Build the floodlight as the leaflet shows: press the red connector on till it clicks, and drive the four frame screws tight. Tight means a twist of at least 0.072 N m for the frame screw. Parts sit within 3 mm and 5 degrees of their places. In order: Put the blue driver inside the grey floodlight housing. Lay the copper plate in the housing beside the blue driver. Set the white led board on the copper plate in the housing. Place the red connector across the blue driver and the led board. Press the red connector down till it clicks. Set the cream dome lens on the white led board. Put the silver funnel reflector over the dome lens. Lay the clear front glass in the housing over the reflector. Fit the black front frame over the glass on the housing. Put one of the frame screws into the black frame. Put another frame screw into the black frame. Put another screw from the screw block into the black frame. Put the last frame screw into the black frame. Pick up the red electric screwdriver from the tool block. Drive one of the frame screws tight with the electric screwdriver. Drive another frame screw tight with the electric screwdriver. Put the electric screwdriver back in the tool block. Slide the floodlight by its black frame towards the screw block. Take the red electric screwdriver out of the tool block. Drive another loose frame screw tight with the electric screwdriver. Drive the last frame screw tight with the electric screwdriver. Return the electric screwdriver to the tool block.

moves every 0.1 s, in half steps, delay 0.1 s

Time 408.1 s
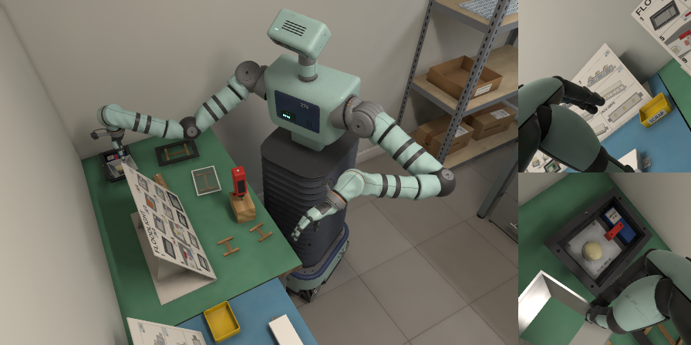C546 R354756526520588457460547579000t512533605i514542605m505538552e423734542 L523741420464589472570545555081t513510603i518411604m503411605e629724453

hold
B499496501
B496485505
R499498504 B492473510
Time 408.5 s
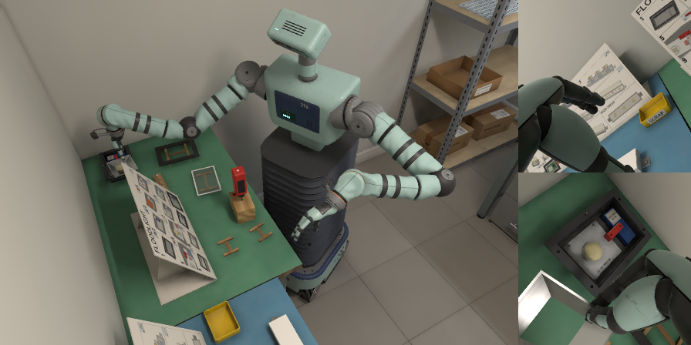C546 R354755526520588458459547579000t512533605i514542605m505538552e422734542 L523741421464589473570545556081t513510603i518411604m503411605e628724454

B491470511
B493477508
hold
Rt503511497i501498499
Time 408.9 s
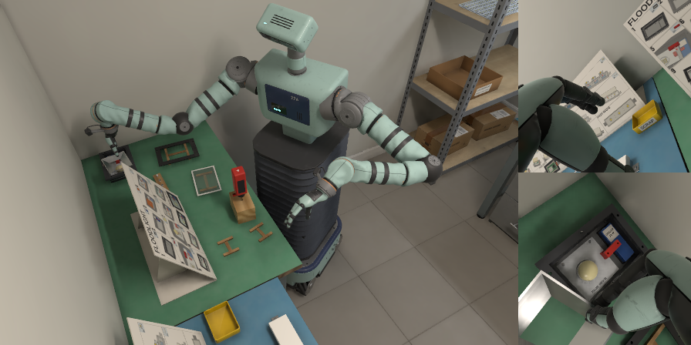C546 R345757533522588457458548577000t512533605i514542605m505538552e415734548 L518739432466589470568545557081t513510603i518411604m503411605e624724466

hold
hold
hold
hold
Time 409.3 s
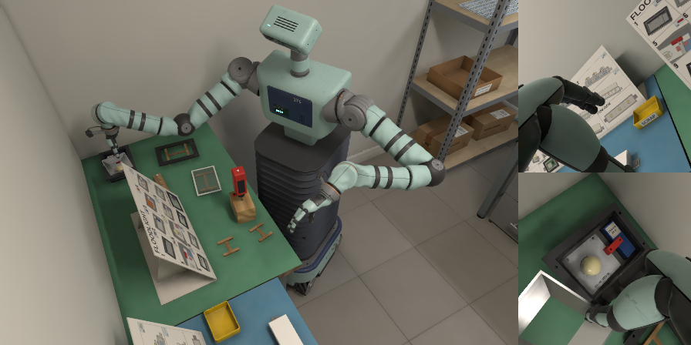C546 R348755529521589458457546577000t513533605i515542605m505538552e416734548 L521741429465589472568545558081t513510603i518411604m503411605e624724466

hold
hold
hold
hold
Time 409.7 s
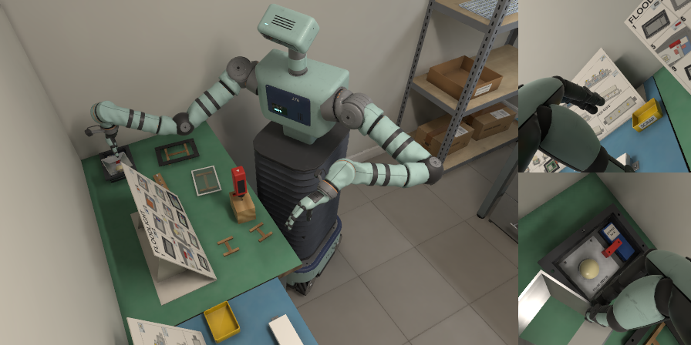C546 R347756531521588458457547577000t513533605i515542605m505538552e416734548 L519740430465589471568545557081t513510603i518411604m503411605e624724466

R502500501e500500494 L502500501
R501514504e508504472 L501512504e497514497
R499532502e513514452 L499530502e496530495
R500544500502500499500e513524444 L499544498502500499500e496542493
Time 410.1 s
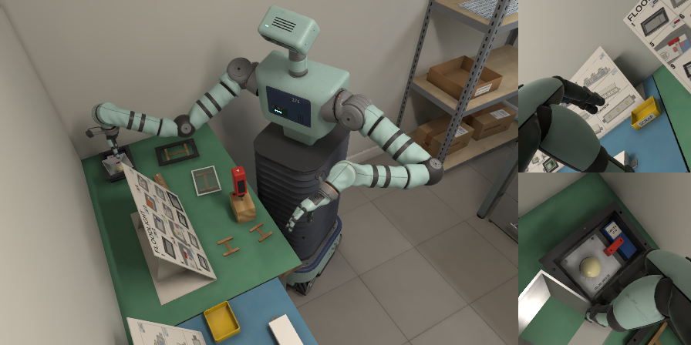C546 R347760531521588457457548577000t513533605i515543605m505538552e418735542 L520745430465589471568545557081t513510603i518411604m503411605e624727466

R501548498e513528444 L501548498e498546492
R502540499e511524447 L502542499e500542494
R503528503e507514448 L501528504498500501500e500534492
Re505498455 L502508508e500520492
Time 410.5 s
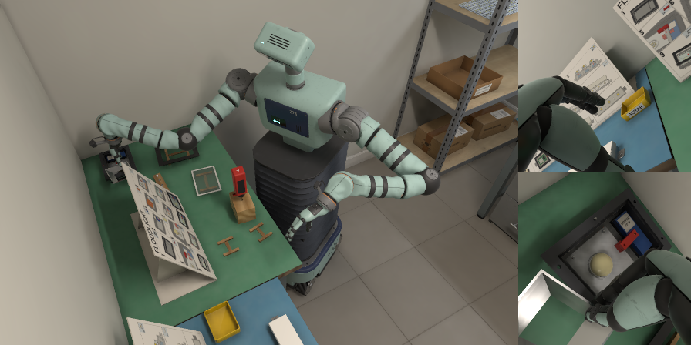C546 R347770530521588458458547577000t513533605i515543605m505538552e420741530 L519755429465589472568545558081t513510603i518411604m503411605e624736464

R504494505e504486472 L504496505498500501500e501506496
R503492503t503511496i500496498e503486491 Le499500498
hold
R501500502500500500500
